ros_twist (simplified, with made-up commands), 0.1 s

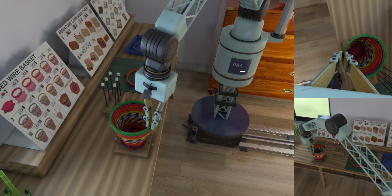R 901 -446 192, 1 -5 -100, -34 -94 4, 9. Base. Camera 1506 -341 859, -74 -15 -66, -20 98 0

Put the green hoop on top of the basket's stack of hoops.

twist: {linear: {x: 0.000, y: 0.000, z: 0.000}, angular: {x: 0.00, y: 0.00, z: 0.00}}
gripper: {position: 0.027}
cmd_vel: {linear: {x: 0.000, y: 0.000}, angular: {z: 0.00}}
